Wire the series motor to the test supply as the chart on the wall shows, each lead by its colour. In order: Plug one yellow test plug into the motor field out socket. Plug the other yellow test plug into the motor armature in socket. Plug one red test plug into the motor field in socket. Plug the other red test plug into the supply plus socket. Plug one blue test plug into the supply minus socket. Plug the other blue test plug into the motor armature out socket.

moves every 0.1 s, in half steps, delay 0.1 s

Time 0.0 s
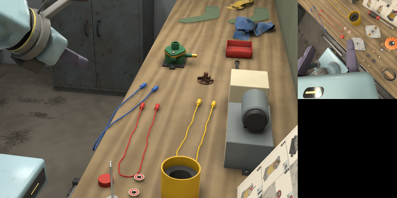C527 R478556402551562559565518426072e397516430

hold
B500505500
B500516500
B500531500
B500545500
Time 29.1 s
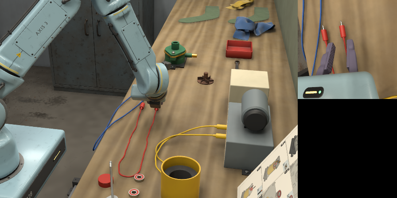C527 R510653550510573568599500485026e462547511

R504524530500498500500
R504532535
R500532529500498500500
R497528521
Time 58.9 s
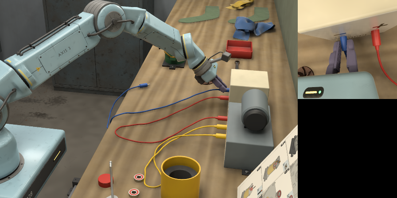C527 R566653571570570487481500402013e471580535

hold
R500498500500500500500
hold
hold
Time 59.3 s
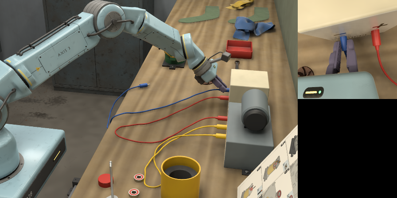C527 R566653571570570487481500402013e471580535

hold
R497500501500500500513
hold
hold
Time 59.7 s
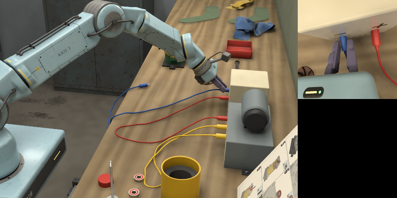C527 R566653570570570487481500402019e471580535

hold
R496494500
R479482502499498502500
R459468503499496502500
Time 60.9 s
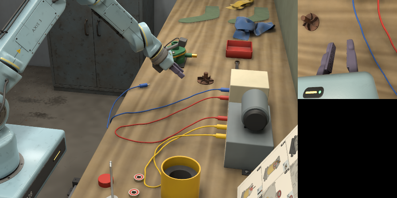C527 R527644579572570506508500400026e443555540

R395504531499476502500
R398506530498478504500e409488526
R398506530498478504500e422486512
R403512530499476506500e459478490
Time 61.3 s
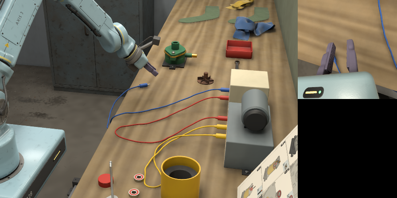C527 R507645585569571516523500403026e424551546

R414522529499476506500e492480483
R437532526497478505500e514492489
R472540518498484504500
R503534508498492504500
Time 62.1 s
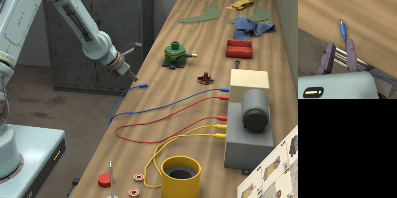C527 R489654593560575529543500410026e424550545

hold
R515510507500498500500
R530522512500496500500
R533532515500496500500
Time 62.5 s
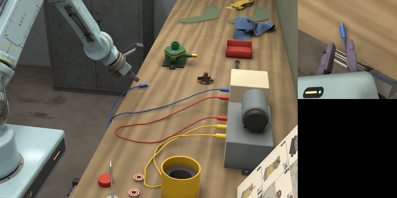C527 R490654593560575529544500410026e425551545

R526532516
R516528514e536522503
R508522510
hold
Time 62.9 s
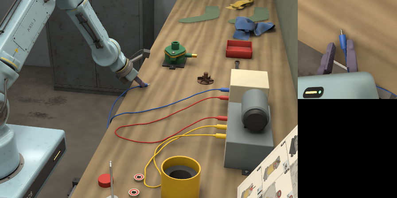C527 R496661597559575530545500411026e433557547

R498504504500498500500
hold
R501500498500500500474
hold
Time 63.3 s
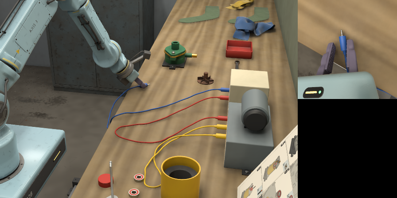C527 R496662597559575531546500411026e435558547

hold
hold
hold
hold
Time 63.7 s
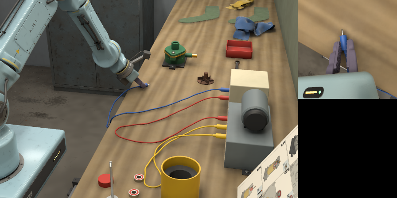C527 R496662597559575530546500411013e435558547

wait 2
R500480500501502498500
R502458496501506498500
R508436477501512498500
R516430455501516498500
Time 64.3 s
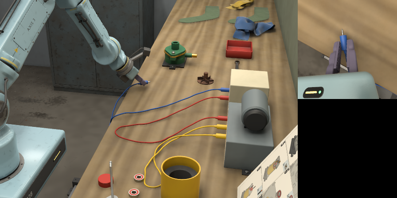C527 R496658597560574530544500410013e431555546

R527446427501518498500
R534474408501518498500
R538494399501516498500
R537498396501516498500
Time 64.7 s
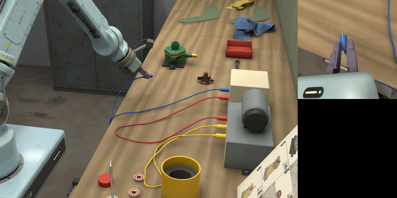C527 R501647582565573522533500405013e429546539

R535500395501516498500
R536502393500514500500e557480438
R537502396500514500500e561482429
R537502396500514500500e558488426
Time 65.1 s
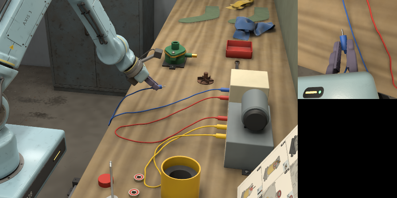C527 R509647560568572515522500402013e440541526

R536502398498514499500e553490428
R537502396500514500500e550492424
R537502396500516500500e547494422
R536502393499516502500e540496422
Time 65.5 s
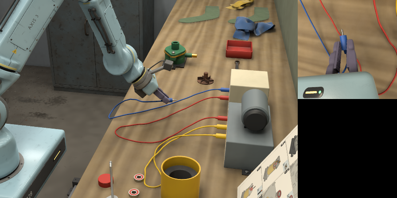C527 R517647537569572508511500401013e452539510

R534502397499514502500e537498420
R535502395499514502500
R536502398501514503500e524500429
R535502400501514503500e525502428
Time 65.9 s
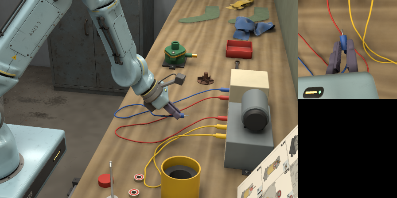C527 R524648517569572501501500400013e459538494

R539504401499514502500
R539508415499514502500
R544514434499514502500
R550520455502512501500
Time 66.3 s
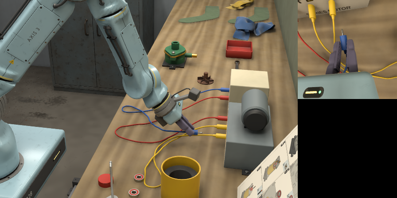C527 R533649494567574493490500401013e464539481

R544522476502510501500
R536520488500508500500
R521510497
R507504499
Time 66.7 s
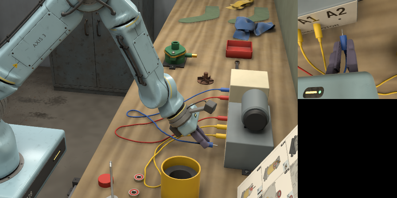C527 R542652487566574488482500402013e470545480

hold
hold
hold
hold
R504498500
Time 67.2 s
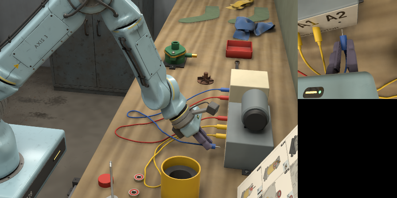C527 R544653487566574488481500402013e471545480

R511498501
R513500501
R511500501
R510500498
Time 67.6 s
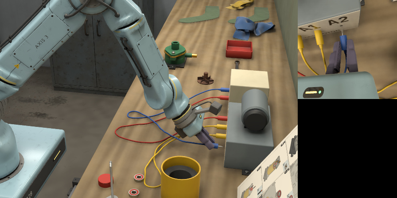C527 R546653487566574488481500402013e471546481

R510500498
R512500497
R514500498
R519500498500500500500
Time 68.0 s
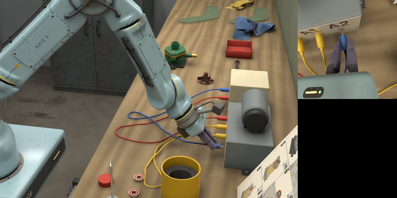C527 R547653487566574488481500402013e472546481

R516502499
R514502498
R517502497
R520502496
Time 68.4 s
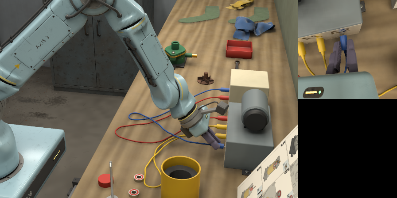C527 R549653486565575488481500402013e472547482

R524502496
R524502496
R526502496
R503502499500500500500
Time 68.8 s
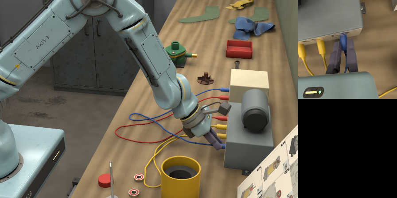C527 R550653486564576488482500402013e473548482

R502502501499500497500
hold
hold
hold
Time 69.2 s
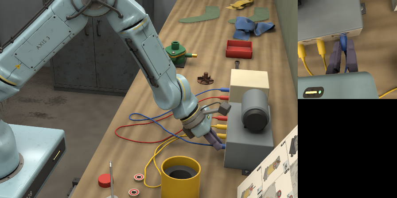C527 R550653486565575488482500402013e473547482

hold
hold
R502502501499500497500
R500502500
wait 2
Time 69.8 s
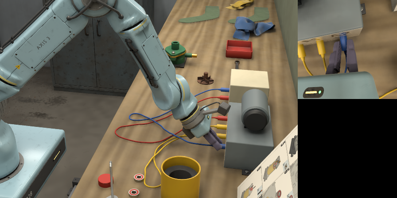C527 R550653486566574488482500402013e473548481

R497500501
hold
hold
R500500500
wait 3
R500500500500500500513
hold
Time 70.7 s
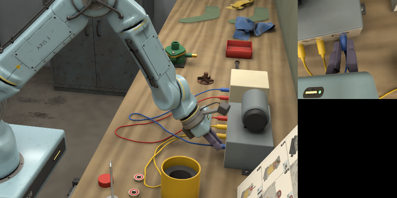C527 R550653486566574488482500402013e473548481

hold
hold
R496494500
R484482501
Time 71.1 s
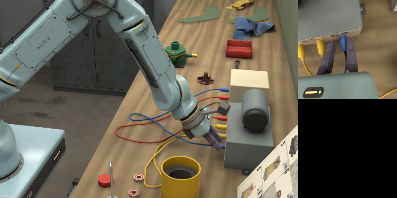C527 R550653486566574488482500402026e473548481

R471462502500502500507
R455440501
R445422505500500500521
R443418509
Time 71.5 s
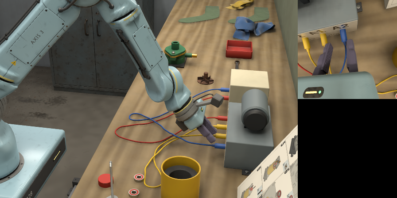C527 R544645487566574487481500402033e465541482

R449422514500500500526
R453426516
R457434513502500501517
R469452510
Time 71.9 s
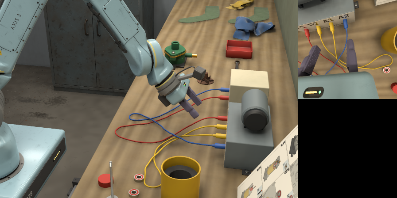C527 R533628489566574488482500402065e447528486

R481470507
hold
R498498499
hold
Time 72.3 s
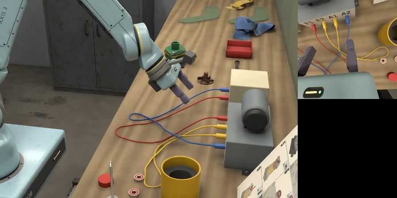C527 R528620491566574488482501402072e438524487

R500500500
hold
hold
hold
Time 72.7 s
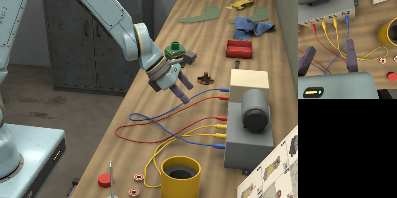C527 R528621491566574488482500402072e438524487

hold
hold
hold
hold
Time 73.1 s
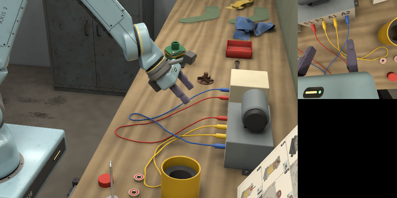C527 R528621491566574488482500402072e438524487

done
